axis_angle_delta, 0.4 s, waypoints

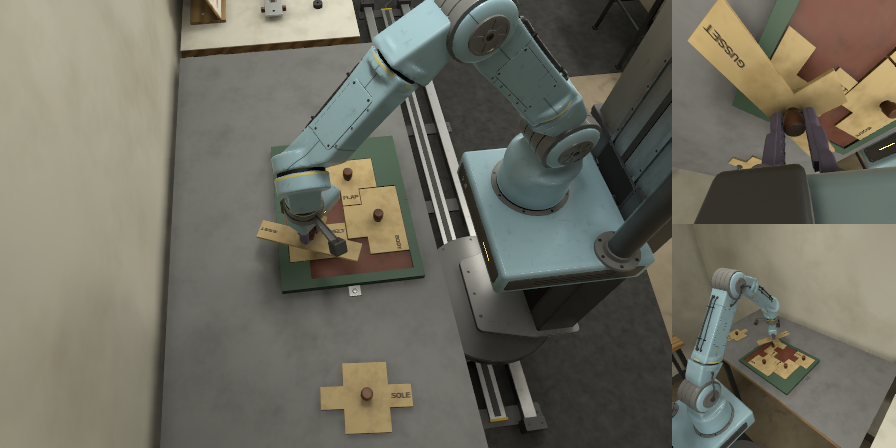R 557 119 88, 1 0 -100, -70 -71 -1, 19. Base. Camera 561 608 921, -6 -52 -85, -99 12 0

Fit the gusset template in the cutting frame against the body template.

position: -8.3 3.0 -0.8; rotation: 0.00 0.03 1.00 18.3; gripper: 1.0
base: 0.0 0.0 0.0
